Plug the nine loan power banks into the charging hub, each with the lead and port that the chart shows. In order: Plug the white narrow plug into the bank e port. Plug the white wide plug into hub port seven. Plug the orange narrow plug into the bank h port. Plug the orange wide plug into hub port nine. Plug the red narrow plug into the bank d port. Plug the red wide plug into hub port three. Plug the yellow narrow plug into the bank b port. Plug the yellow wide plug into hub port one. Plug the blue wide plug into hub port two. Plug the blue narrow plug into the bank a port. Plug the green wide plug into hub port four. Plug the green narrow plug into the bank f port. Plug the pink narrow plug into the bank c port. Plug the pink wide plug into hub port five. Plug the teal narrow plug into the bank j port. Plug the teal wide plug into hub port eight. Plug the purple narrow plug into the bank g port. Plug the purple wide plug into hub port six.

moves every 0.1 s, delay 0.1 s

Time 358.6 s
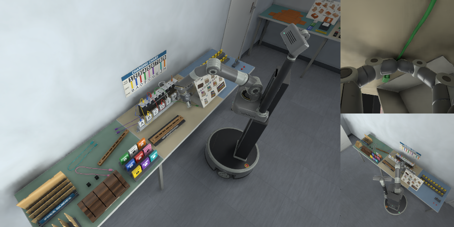C550 R552857584541591507501492600000t500489659i530625657m500508662r470624658e583720551

R497495496t500502499m500497498
R493488492t500503497i500499501m500492495
R489479486t500506495i500495504m500487492r500496504
R488475482500501500500t500508494i500491508m500484490r500491507
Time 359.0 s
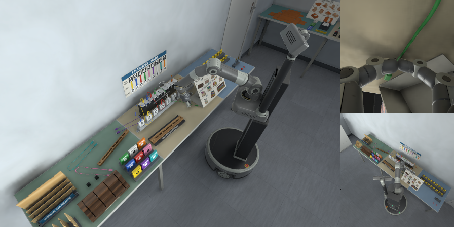C550 R550855582541591507501492600000t500490659i530625657m500508662r470624658e583719550

R488475479r500490508
R489476476500501499500t500508495i500492506r500492506
R490479470500502499500t500504498m500495496r500492506
R493483466500502500500i500498501r500496503
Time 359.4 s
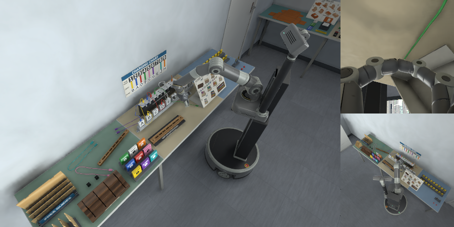C550 R545844573541591507502492600000t500490658i530616664m500507662r470615665e586714545

R503491469500502500500t500503498i500497502m500495496r500497502
R512500476500503500500t500501499i500496503m500496497
R509511487500504500500i500498501m500497498r500502498
R501520497500505499500i500501499m500497497r500502498
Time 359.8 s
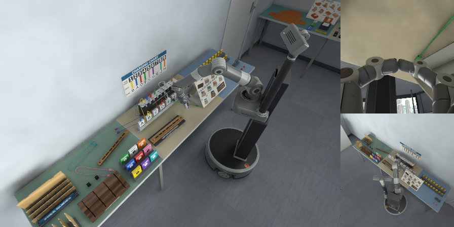C550 R546839560541591506506491599000t500490658i530611668m500509661r470610669e589710538

R492524504499505499500i500501499
R486522507499506500500r500500499
R484520509500507501500t500501499r500499500
R483519509500507501500r500499501
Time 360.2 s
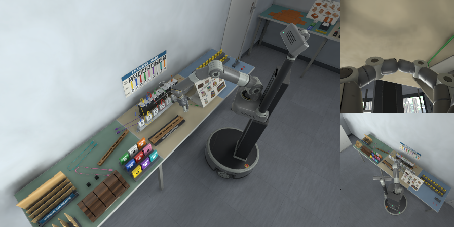C550 R543849560542591502513492599000t500490658i530611667m500509661r470611667e584718540

R484516509500507501500t500501499i500499500
R486513508500507501500
R492507505t500501499m500497498
R497503502
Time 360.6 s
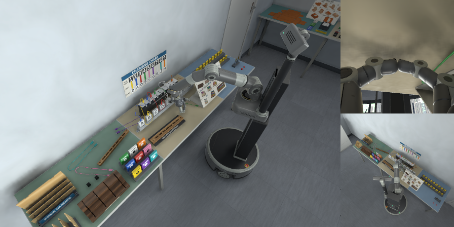C550 R536856564542591498524491597000t500490658i530610668m500509661r470611668e579728544

hold
Ri500499501
R501499501t500500499m500498498
R504494503499497499500t500495500i500503499m500503499r500504497
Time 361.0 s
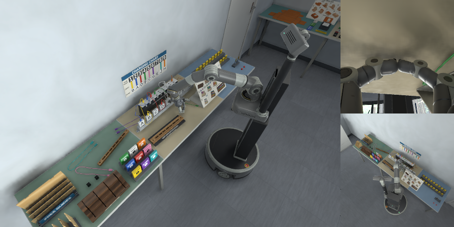C550 R536856564541591498525490596000t500489657i530611667m500509661r470610668e579729544

R509489505499494499500t500487501i500508494m500512500r500510493
R516483507500491499500t500482501i500512491m500518500r500513490
R521481509501488498500i500510491r500511491
R524487511502485497500i500507494m500509500
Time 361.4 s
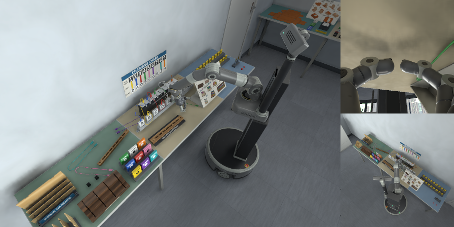C550 R539852566542591501518491598015t500480658i530618663m500518660r470619662e581723543

R526495513502484497500t500496500m500503500
R528498513502484497500t500499500
R529500513502484497500m500499500
R527501512502485497500
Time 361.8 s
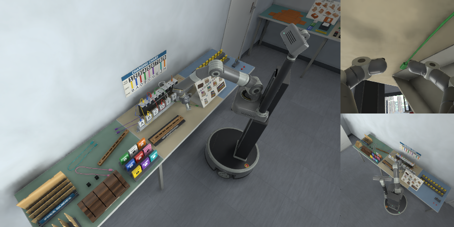C550 R551848572544589513494488599033t500471658i530625657m500527660r470625657e585715540

R524502511502488497500t500501500
R521502510m500499500
R517502508t500501500
R511502506500500500500
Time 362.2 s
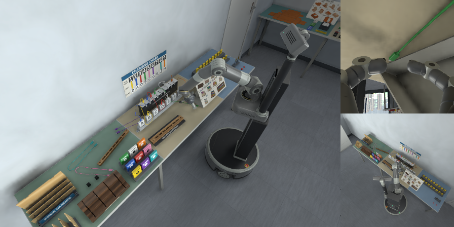C550 R562849577543587523477486596031t500472658i530625656m500526660r470625657e588711538

R507501504
hold
hold
hold
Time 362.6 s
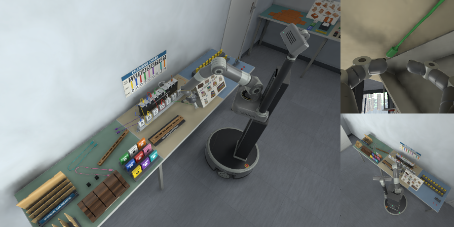C550 R565850579543587523477486596030t500472658i530625656m500525660r470625657e589710539

R500505500i500499501m500498500r500499501
R500510499t500503499i500496504m500495498r500496504
R500512499t500501500i500500501m500498500r500500501
R499510500500501501500t500503499i500497503m500495498r500497503
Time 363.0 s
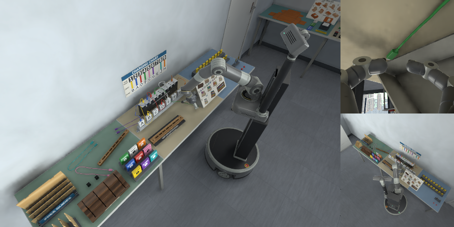C550 R565852579544587523477486596028t500472658i530624657m500524660r470624657e588711539

R500510500t500500501i500501499m500502501r500501499
R500509500i500501499
R500507500
R500504500i500504496r500503497
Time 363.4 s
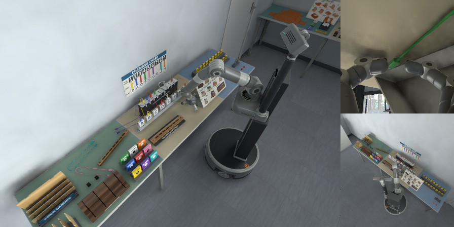C550 R565856579543587523478486596026t500474658i530622660m500523659r470622659e586714539

Ri500503497
Rt500499501i500503497
hold
Ri500504496
Rt500503501i500503497m500496500r500502498
Rt500504501m500495500
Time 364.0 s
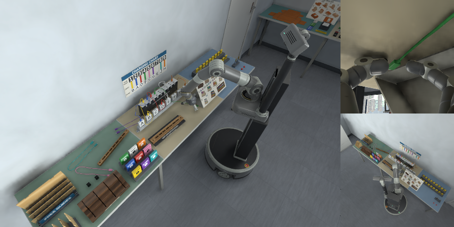C550 R565857579543588522478487597026t500475657i530622659m500524660r470622659e586715539

hold
Rt500503501i500503497m500495500r500503497
Rm500495500
Rt500502501m500495500
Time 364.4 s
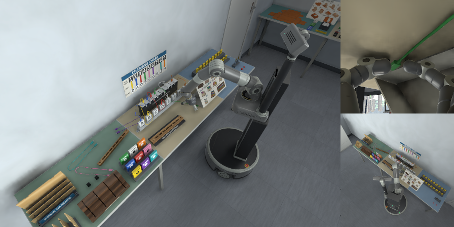C550 R565857578543588522478487597017t500479657i530621660m500519660r470621660e585715539

Rt500502501m500495500
Rt500503501m500495500
Rt500503501m500495500
Rt500503501m500495500
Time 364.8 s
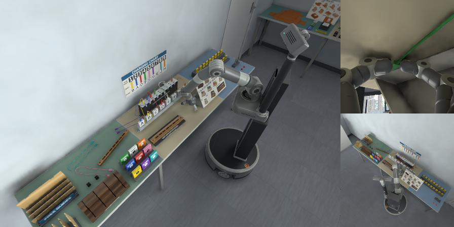C550 R565857579543588522478487597009t500481657i530621661m500513660r470621660e585715539

Rt500499501m500499500
Rt500501499i500502498m500495497r500502498
Ri500501499r500500499
Ri500499500r500499500
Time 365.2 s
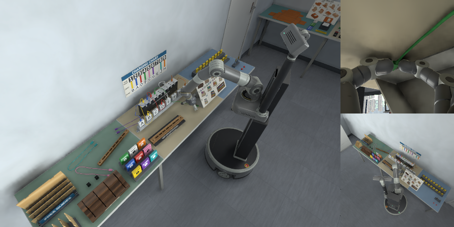C550 R565857579543588522478486597007t500482657i530620661m500512660r470621661e585715539

Rt500502500m500496498
Rt500503500i500500499m500497499r500502499
Ri500501500m500496499r500502498
Rt500504499i500499500m500495498r500502499
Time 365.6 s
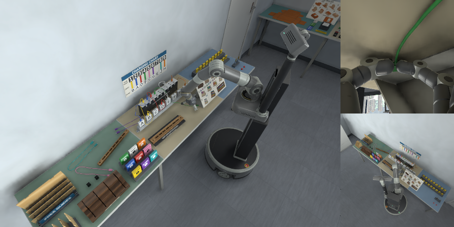C550 R565857579543588522478486597002t500483656i530617664m500508658r470615665e585715539

R499500498502500500500t500505499i500499501m500494497r500499501
R495498495505500501500t500505498i500496503m500493496r500495504
R489498489504504501500t500506498i500493505m500492497
R484499485502508500500i500496503m500494497r500497502
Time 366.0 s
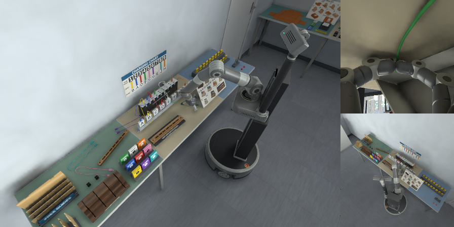C550 R564857578542587526478482596000t500485656i530616664m500505657r470616664e586715536

R480500483500511500500t500505498i500496502m500493497
R477500481498513500500t500506498i500496502m500492496r500499501
R478500481497513499500m500491496r500496502
R479500482496511499500t500507497i500493504m500490495r500496503
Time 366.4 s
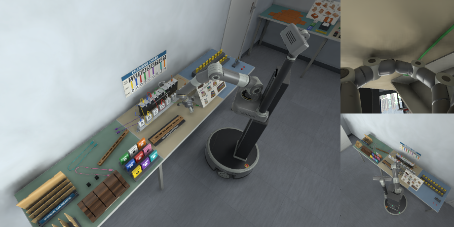C550 R555856570546587519494482598000t500486656i530609669m500505658r470613667e583720535

R482501485496508500500i500492504m500489494r500497502
R490501491497504501500t500504498i500492505m500494497r500492505
Rt500499500i500492505m500500501r500493504
Ri500492505r500499501
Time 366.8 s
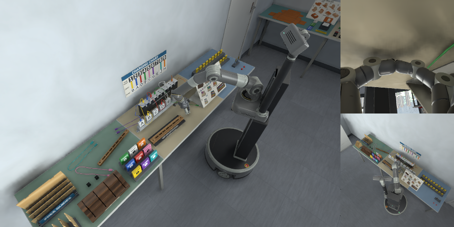C550 R548856564548587510506486599000t500487657i530607670m500505658r470608670e581725537

Ri500496502r500503498
R500500500500500500500i500499500m500500499r500505496
Ri500501499r500508494
Ri500502498r500511492
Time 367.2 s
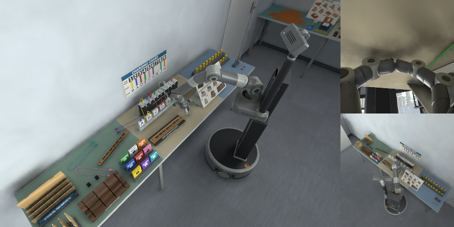C550 R548856564548587510507485599000t500485657i530606670m500506659r470605672e581725537

Ri500503498
Rt500501500m500499500r500508494
R502497502499499500500i500503498m500501500r500507495
R504492504499497500500t500495501i500508495m500508501r500508494
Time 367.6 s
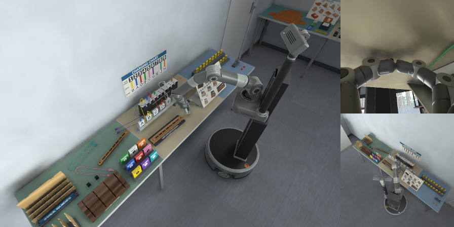C550 R548856564548587510506485599000t500485657i530609668m500506659r470611668e581725537

R509487508500495500500t500489501i500511492m500516501
R514484511500492500500t500487501i500512491m500517501r500505496
R517486514499489500500i500509493r500505495
R519492517499488499500t500495500r500505495
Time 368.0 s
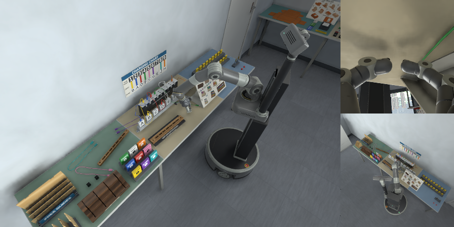C550 R552851567547588513499486599018t500477658i530619662m500519660r470618663e584718537

R521498518500488499500r500505496
R521501518500488499500m500501500r500508493
R519501516500492500500
R517502515500497500500r500504496
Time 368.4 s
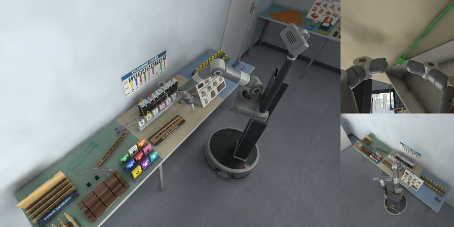C550 R561850575544587520480487597029t500472658i530625657m500525660r470621661e587712538

R513502512
R509501509
R505500505
R503500502
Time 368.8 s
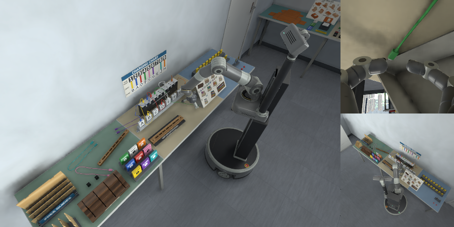C550 R566850580543588521478488597030t500472658i530625657m500525660r470624657e589710540

hold
hold
R500504499t500501500m500499500
R500509498501500499500t500503499i500499501m500496499r500498502
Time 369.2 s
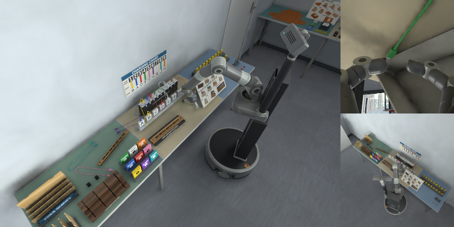C550 R567850580543587521478488597030t500472658i530625657m500525660r470625657e589709540

R500510498501500498500t500501500i500500499m500499500r500500501
R499509498t500502499i500499500m500497499r500499501
R500509499t500501500i500501499m500501500r500501499
R500509500i500505496
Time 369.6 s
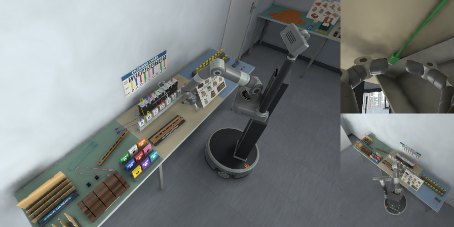C550 R567854580545586522478487597026t500474658i530622660m500523660r470625657e586713539

R500507500i500505496
R500504500r500504496
R500503501
R500503501t500499501
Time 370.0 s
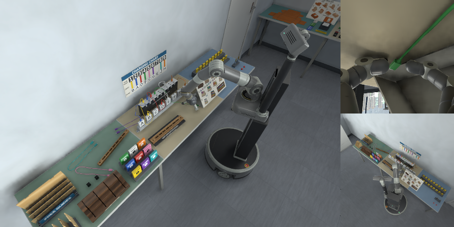C550 R567857579545587522478487597025t500475657i530625657m500524660r470622659e585715539

hold
hold
Rt500503501m500495500r500502498
hold
hold
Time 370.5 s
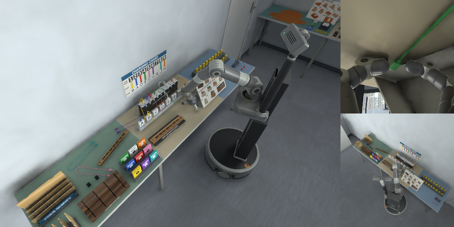C550 R567857579545587522478488597023t500476657i530623658m500522660r470622660e585715540

Rt500503501m500495500r500503497
Rm500495500
Rt500502501m500495500
Rt500503501m500495500
